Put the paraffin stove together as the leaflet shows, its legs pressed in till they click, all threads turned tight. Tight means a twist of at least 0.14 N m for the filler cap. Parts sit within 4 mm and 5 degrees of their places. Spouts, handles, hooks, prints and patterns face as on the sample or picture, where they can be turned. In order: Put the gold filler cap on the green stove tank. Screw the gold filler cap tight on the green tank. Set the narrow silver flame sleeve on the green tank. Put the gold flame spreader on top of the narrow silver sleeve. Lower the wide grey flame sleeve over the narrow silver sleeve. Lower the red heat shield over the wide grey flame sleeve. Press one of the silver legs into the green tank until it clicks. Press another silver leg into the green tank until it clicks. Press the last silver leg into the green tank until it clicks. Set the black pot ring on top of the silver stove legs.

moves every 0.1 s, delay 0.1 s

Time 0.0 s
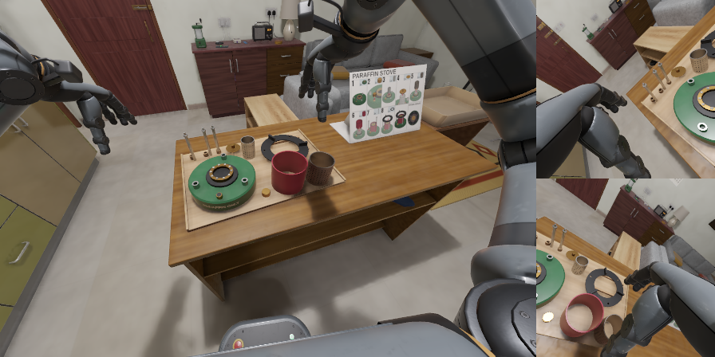C546 R522539348500600500487500599096t517487622i529606624m506607625r482607621e599536299 L408554339500600500513500401096t517513622i529394623m506393625r482393621e372557250

hold
R500498500 L500498500
R500493500e500493500 L500493500e500493500
R500487500e500486500 L500487500e500486499
R500481499e501480500 L500481499e500480499
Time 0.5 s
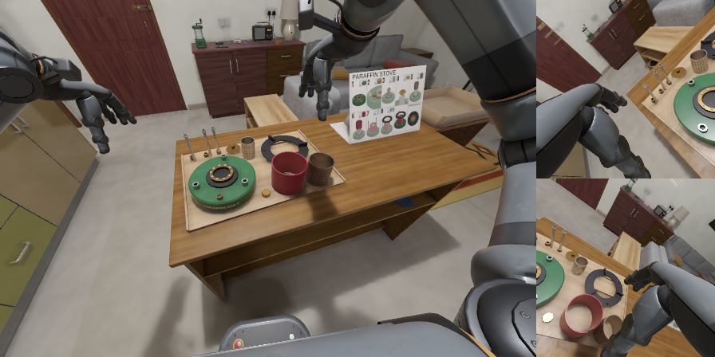C547 R522539348500600500487500599096t517487622i529606624m506607625r482607621e599537299 L408553339500600499513499401096t517513622i529394623m506393625r482393621e372558251

R500476499e500477500 L500477499e500478500
R500471499e498475501 L500472500e500475502
R500475500e499478501 L500475500e500477502
R500480500e500480500 L500479500e500480501
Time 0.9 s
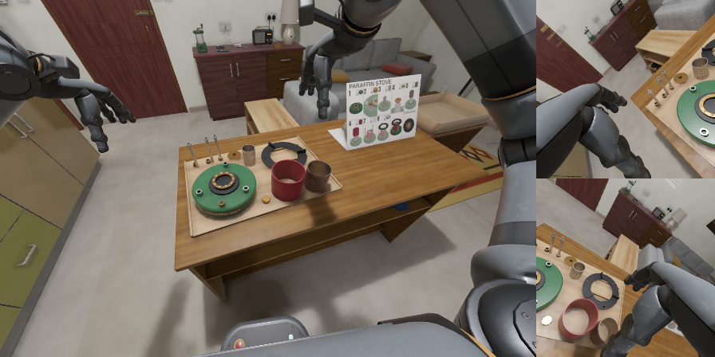C546 R522537348500600500487500599096t517487622i529606624m506607625r482607621e598536299 L408552339500600500514500401096t517513622i529394623m506393625r482393621e372557251

R500482500e500482500 L500482500e500482500
R500482500e500482500 L500482500e500482500
R500482500e500482500 L500481500e500482500
R500481500e500481500 L501481500e500481500
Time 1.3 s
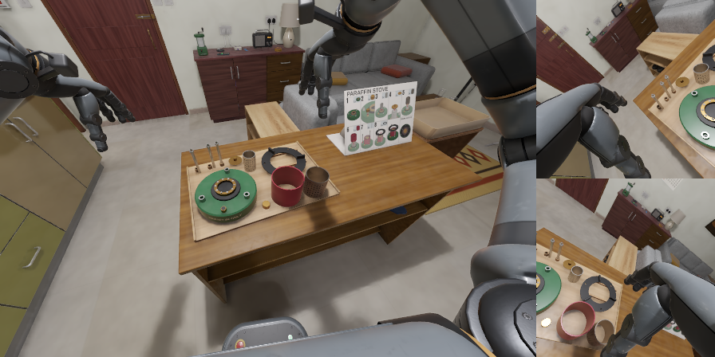C546 R522537348500600500487500599096t517487622i529606624m506607625r482607621e598536299 L408552339500600500513500401096t517513622i529394623m506393625r482393621e372557251

R500481500e500481500 L501481500e500481500
R500482500e501482500 L500482500e500482499
R500480500e500480500 L500480500e500480500
R500479500e500479500 L500480500e500480500
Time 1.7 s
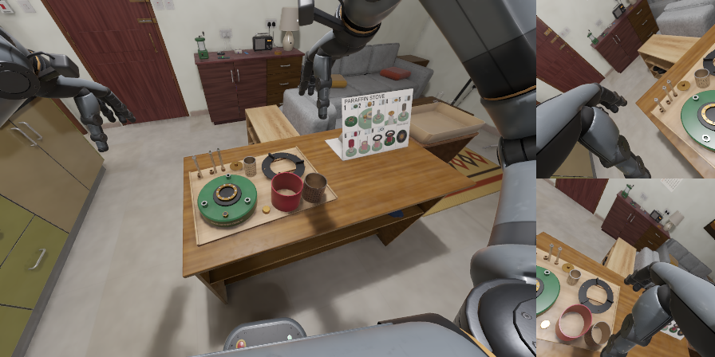C546 R522538348500600500487500599096t517487622i529606624m506607625r482607621e598537299 L408552339500600499513499401096t517513622i529394623m506393625r482393621e372557251

R501482499e501481499 L500481499e500481499
R501486499e502483498 L500486499e500483497
R500491500e502488499 L500491500e500489499
Le500496500
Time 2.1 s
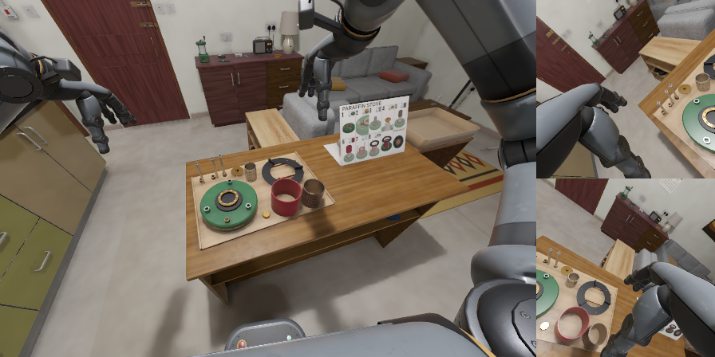C546 R522539348500600500487500599096t517487622i529606623m506607625r482607621e599537299 L408554339500600500513500401096t517513622i529394623m506393625r482393621e372558251

hold
hold
hold
hold
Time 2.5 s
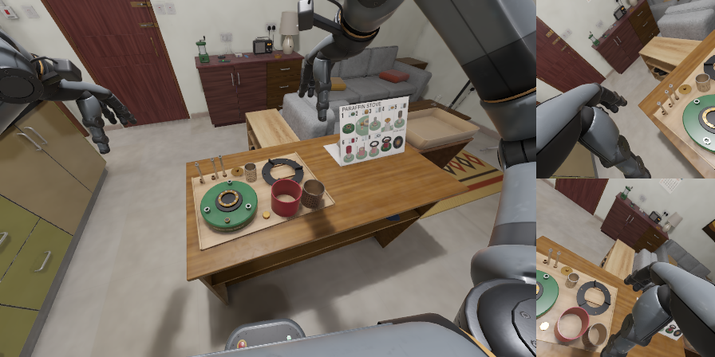C546 R522539348500600500487500599096t517487622i529606624m506607625r482607621e599536299 L408553339500600499513499401096t517513622i529394623m506393625r482393621e372557250

B500500496
B500500484
B500500466
R503500500 L502500501 B500500449
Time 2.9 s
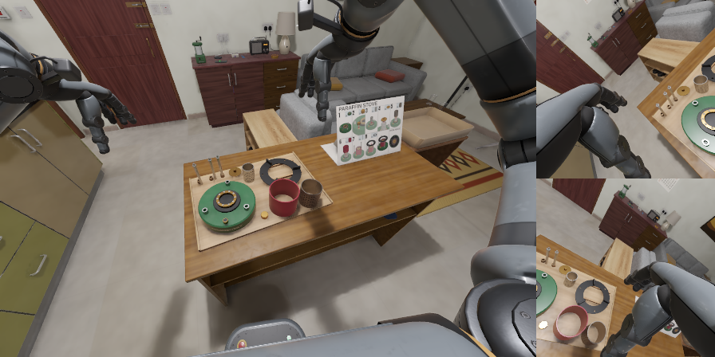C546 R522539348500600500487500599096t517487622i529606623m506607625r482607621e598536301 L408553339500600500513500401096t517513622i529394623m506393625r482393621e372557249

L504500501 B500500439
L504499501 B500500436
B500500440
B500500450
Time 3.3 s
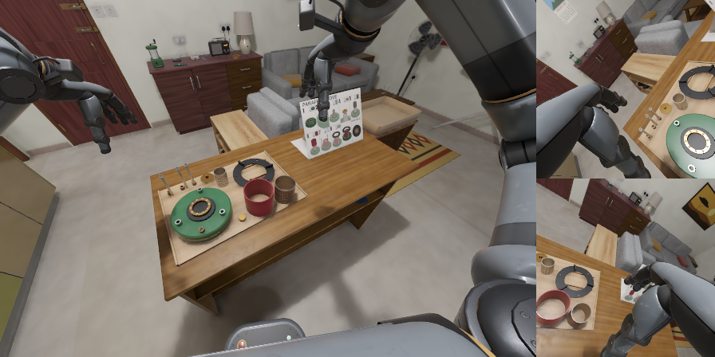C546 R522539348500600500487500599096t517487622i529606623m506607625r482607621e596536301 L408553339500600499513499401096t517513622i529394623m506393625r482393621e371557248

B500500466
L498500498 B500500484
R497500500 L497500498
hold
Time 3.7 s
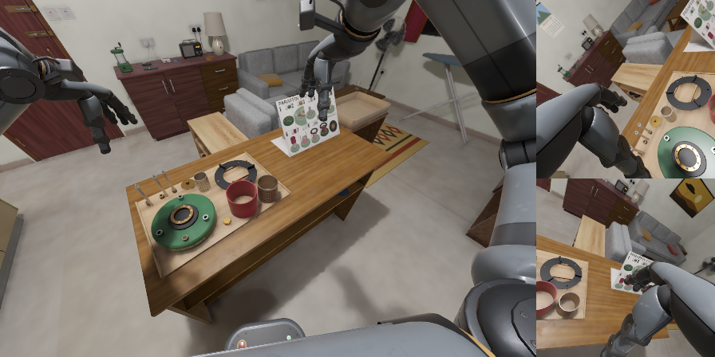C546 R522539348500600500487500599096t517487622i529606623m506607625r482607621e598536299 L408553339500600499513499401096t517513622i529394623m506393625r482393621e372556251

hold
hold
hold
hold
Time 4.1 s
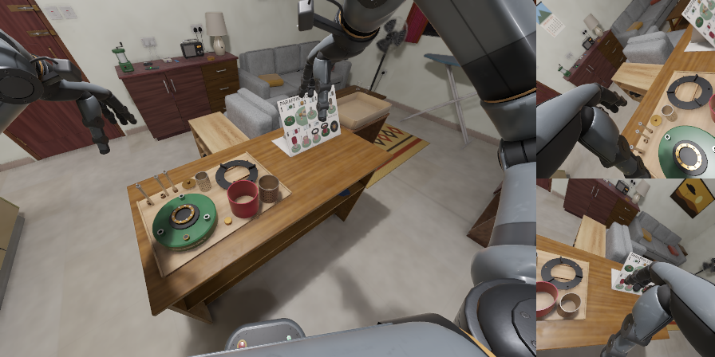C546 R522539348500600500487500599096t517487622i529606623m506607625r482607621e599536299 L408553339500600500513500401096t517513622i529394623m506393625r482393621e372557251

hold
Lr501513502
Lr504545493
Lr505561469
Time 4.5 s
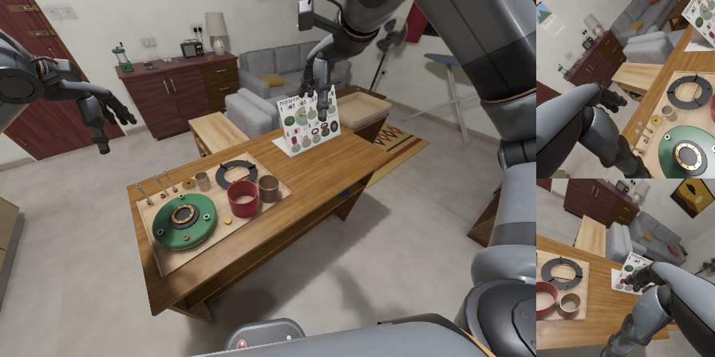C546 R522539348500600500487500599096t517487622i529606623m506607625r482607621e599536299 L408553339500600500513500401096t517513622i529394623m506393625r483400622e372557251

Lr504551451
Lr501525453
hold
hold
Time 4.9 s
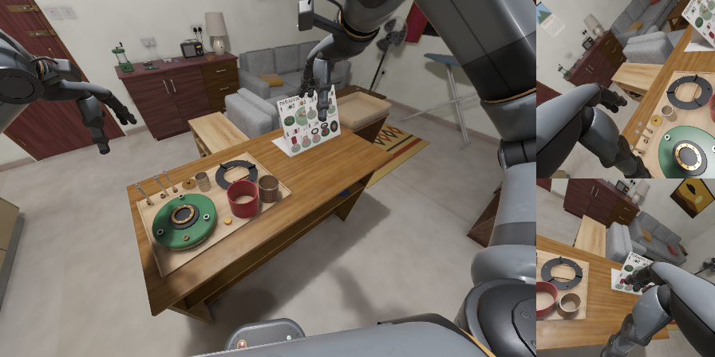C546 R522539348500600500487500599096t517487622i529606623m506607625r482607621e599536299 L408553339500600500513500401096t517513622i529394623m506393625r487460573e372557251

R504497497500499500500 L506503500500499500500t500499500i500501500m500501500r500500497
R509493493500497500500 L512508500t500494502i499506501m500507500
R518493488500495500500 L519519500500498500500t500488502i499511501m500512500r500500499
R525495484500492500500 L525531500500497500500t500486502i499514501m500512500
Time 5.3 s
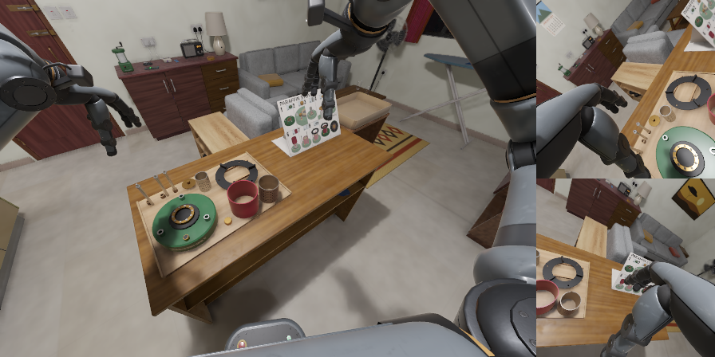C546 R525537346500600500484500599096t517487622i529606623m506607625r482607621e600536297 L412556339500600500515500401096t517510623i529398624m506397625r487460567e373557251

R531497480500490500500 L527539500500497500500t500489500i499513500m500512500
R534499478500490500500 L527543501500497500500t500491499i499512500m500512500
R532502479500491500500e525503458 L527545501500496500500t500491499i500504500m500511500
R525504482499492500500 L526545501500497500500t500495500i500505500m500505500
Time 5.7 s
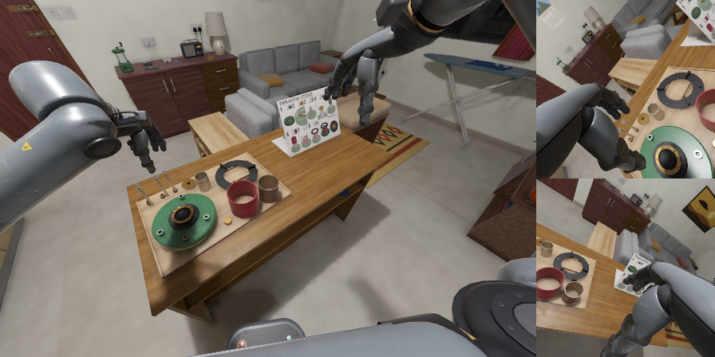C546 R538536337500600501470499595096t517487622i529606623m506607625r482607621e612536283 L423574339500600499520499402066t517495624i527414625m506412625r487460567e373563252

R517505488499494500500 L525546501500497500500t500496500i500502500m500501500
R509506494500497500500 L524546501500497500500t500489500i499507500m500504500r500500498
L524547501500497500500t500498500i500501500m500501500r500499500
R501501500 L523547501500497500500t500492500i500504500m500506500r500500498
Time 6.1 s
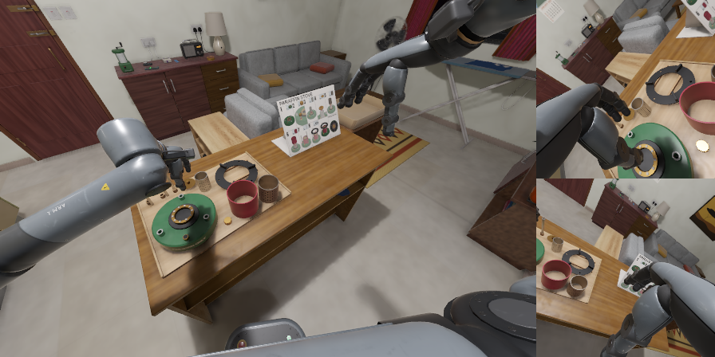C546 R545538333500600501463499593096t517487622i529606623m506607625r482607621e618538271 L435595340499600499525499403053t517487624i527419625m506417625r487460566e377572255

R501500500 L524547501500497499500t500504500i500498500m500499500r500500501
L523547501501497499500
L522547501501497500500
L522548500500498500500e516520504
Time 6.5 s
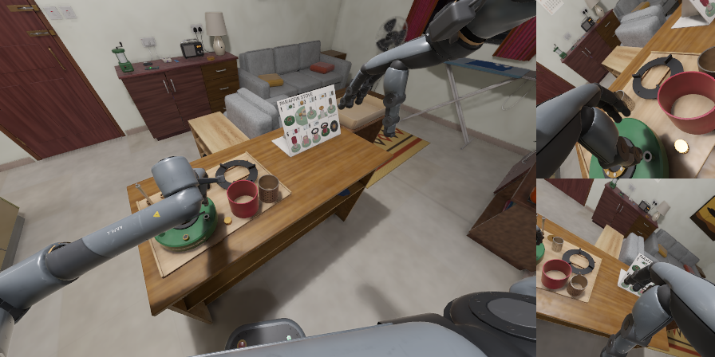C546 R545538333500600501463499593096t517487622i529606623m506607625r482607621e618539271 L445615340500600500529500404054t517488624i527418625m506418625r487460566e383582258

L521548500500498500500e516519503
L518547501500498500500e517519502
L514542501500498500500e515517500
L510536500e511513499
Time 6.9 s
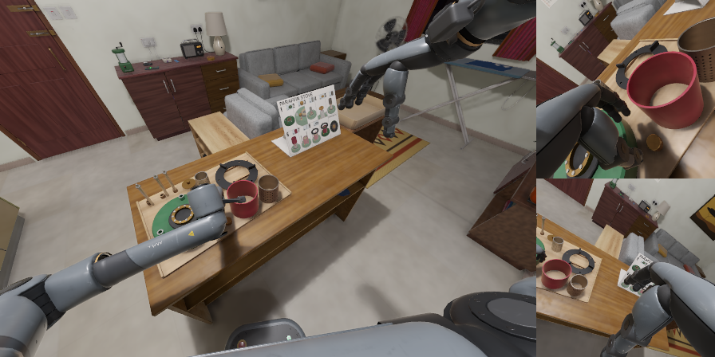C546 R545539333500600501463499593096t517487622i529606623m506607625r482607621e618539271 L454637340499600499532499405056t517489624i527417625m506417625r487460567e391592259

L506527500e507509498
L502518500500499499500e504505498
L500509500
hold
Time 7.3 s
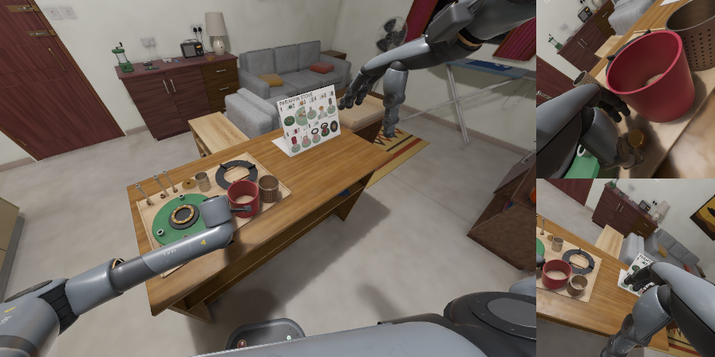C546 R545539333500600501463499593096t517487622i529606623m506607625r482607621e618539271 L456648340500600499534499406056t517489624i527417625m506417625r487460567e395596259

hold
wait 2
L500503499501500501500t500497500i500503500m500503500
L499507498t500494500i500505500m500505500
L500509498m500505500
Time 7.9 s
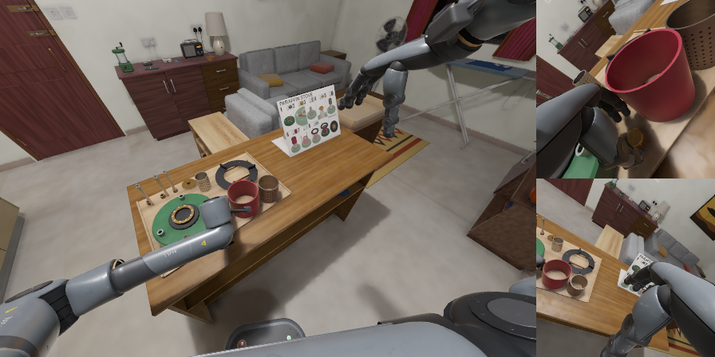C546 R545539333500600501463499593096t517487622i529606623m506607625r482607621e618539271 L456648340499600500534500406055t517489624i527418625m506417625r487460567e395596259

L500509499t500495500i500505500m500505500
L500508500t500496500i500505500m500505500
L500506500t500496500i500505500m500505500
Li499505500m500505500
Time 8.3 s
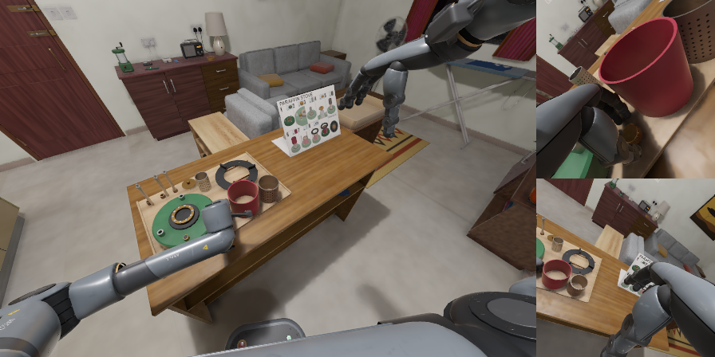C546 R545539333500600501463499593096t517487622i529606623m506607625r482607621e618539271 L456652340499600500534500406042t517483624i526424625m506424625r487460567e395597258

Lt500496500i499505500m500505500
Lt500496500i499506500m500505500
Lt500496500i499506500m500505500
Lt500496500i499506500m500505500
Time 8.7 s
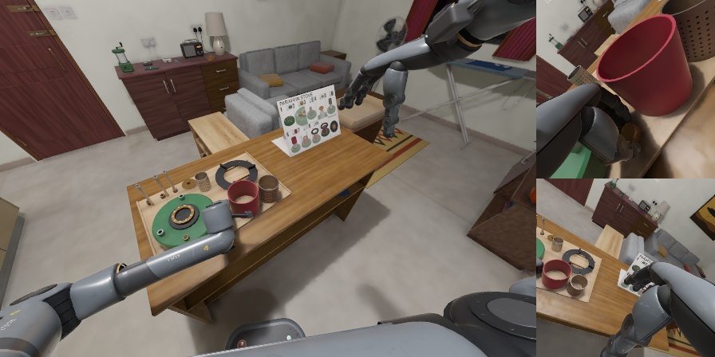C546 R545539333500600501463499593096t517487622i529606623m506607625r482607621e618539271 L456653340499600500534500406032t517479624i526430625m506430625r487460567e396598258

Lt500496500i499506500m500505500
Lt500495500i499506500m500505500
Lt499500500i500501500m500505500
Lt500495499i500503499m500502499
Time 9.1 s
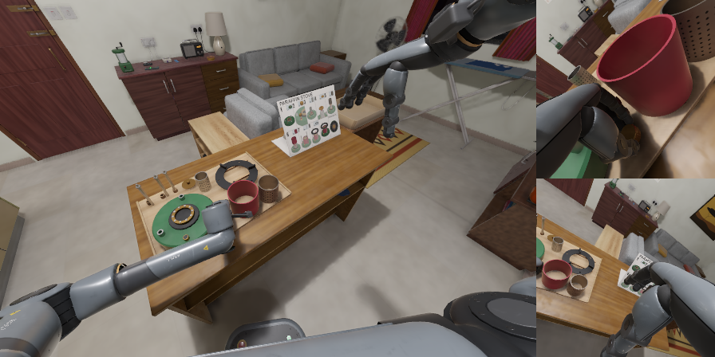C546 R545539333500600501463499593096t517487622i529606623m506607625r482607621e618539271 L456653340499600500534500406024t517476624i525436625m506435625r487460567e396598258

Lt501489497i500506498m500503498r500500498
Lt502483496i499508497m500505497r500500497
Lt501487497i499506498m500504498
L500499500i499507498r500500497
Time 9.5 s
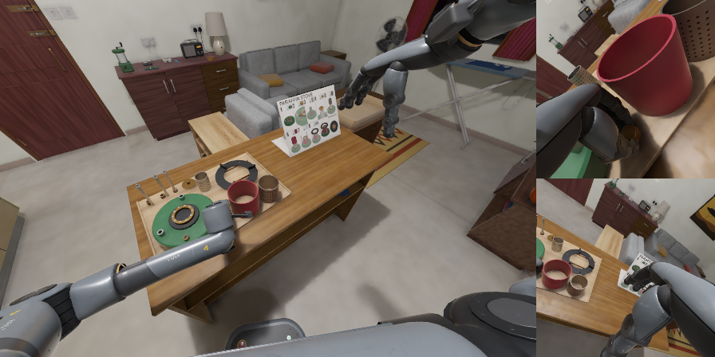C546 R545539333500600501463499593096t517487622i529606623m506607625r482607621e618539271 L456653340499600500534500406022t517475624i525436625m506436624r487460565e396598257

L499492500r500500497
L498484499m500505498
L496474497500498500500t501487497r500500497
L492466493500495500500e491491501
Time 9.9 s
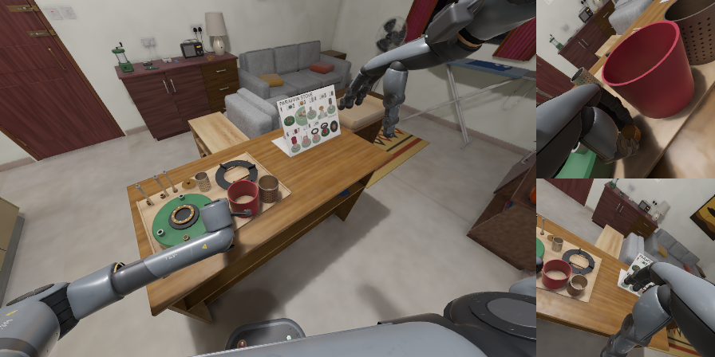C546 R545539333500600501463499593096t517487622i529606623m506607625r482607621e618539271 L455650340499600500534500406022t517475623i525436625m506436624r487460562e395597257

L484464488500491500500t502486497i499508498r500500497
L476465482499487500500t502485496i499509497m500506497r500499497
L470471477499483500500t502484496
L466478474500481501500m500506498
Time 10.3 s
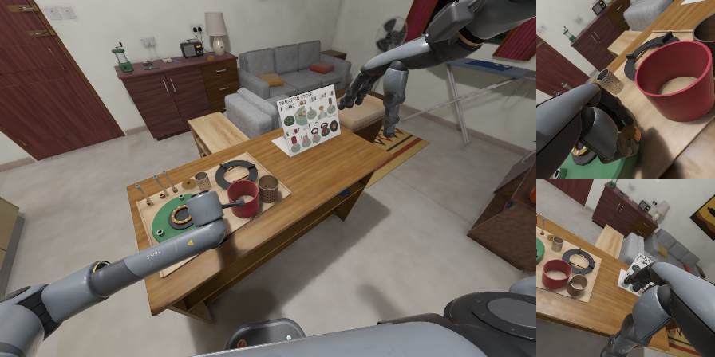C546 R545539333500600501463499593096t517487622i529606623m506607625r482607621e618539271 L449634335499600500546500411022t517475623i525437625m506436624r487460558e390593255

L462487472500479501500r500499499
L462496472499478500500t500494499i500503500m500503500r500498499e488495474
L467504476499481500500t498509504i500495503m500497503r500501510
L481506487500489501500t498507504i500498503m500500503
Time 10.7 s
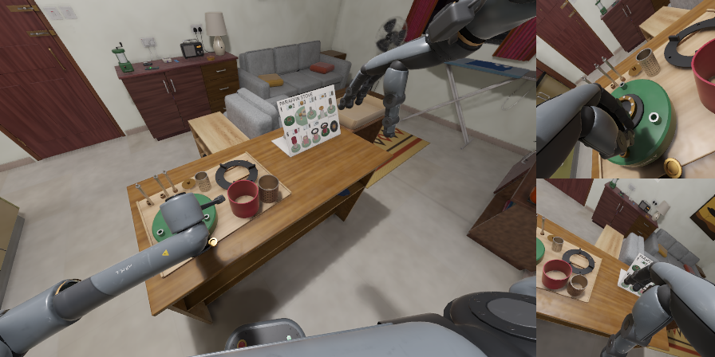C546 R545539333500600501463499593096t517487622i529606623m506607625r482607621e618539271 L433628323500600500571500429000t518460620i524445622m506442622r487458557e384591244

Lt499504503i500501502m500501502
L500501500t500497501i500505500m500505500r500500503
Lt500494500i499506499m500506500
Lt500494500m500505500
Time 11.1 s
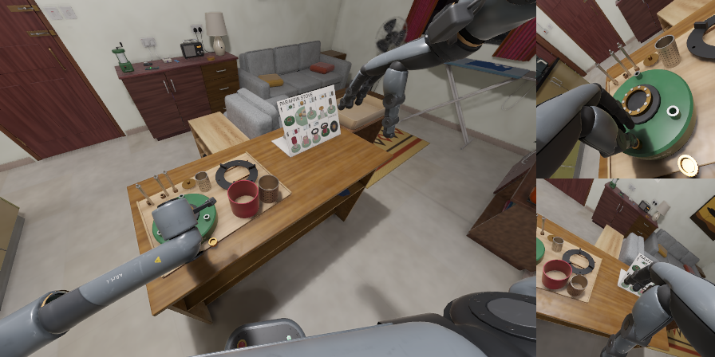C546 R545539333500600501463499593096t517487622i529606623m506607625r482607621e618539271 L428629319499600500577501436005t517465624i524444625m506443625r487460567e383591240

Lt500494500m500504500
Lt500499499i500499500m500500499
Lt500507501i501489502m500501498
Lt500522503i502478504m500510481
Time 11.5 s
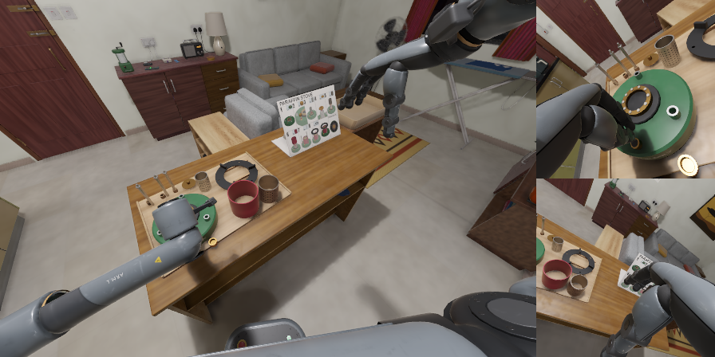C546 R545539333500600501463499593096t517487622i529606623m506607625r482607621e618539271 L428629319499600500577501436000t517460624i524447625m506448625r487460567e383591241

Lt500537502i503464502m500513463
Lt501540499i504464499m500507458
Lt501534495i503473497m500498469
Lt500521495i502481496
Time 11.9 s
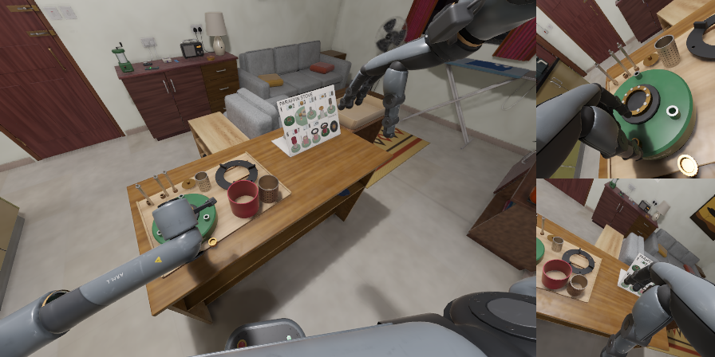C546 R545539333500600501463499593096t517487622i529606623m506607625r482607621e618539271 L428629319499600500577501436038t517492627i527414628m506460590r487460567e383591241

hold
hold
hold
hold
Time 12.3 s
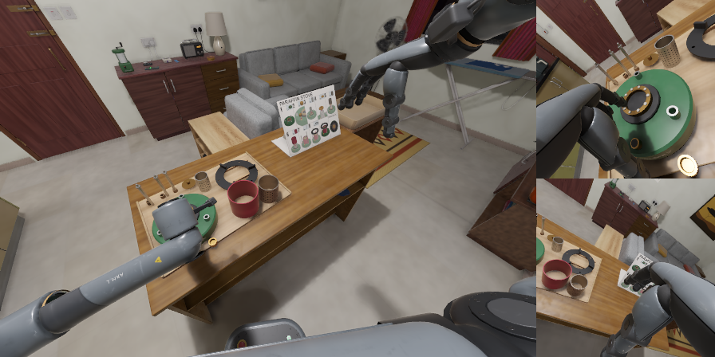C546 R545539333500600501463499593096t517487622i529606623m506607625r482607621e618539271 L428629319499600500577501436071t517513622i529395624m506456575r487460567e383591241

hold
Lt500498501i500501500
L503501499500504504500t500487502i499506501
L507503498500509508500t500481502i499511501
L511504497501513513500t500484501i499510500
L513505496501516517500t500489500i499507499
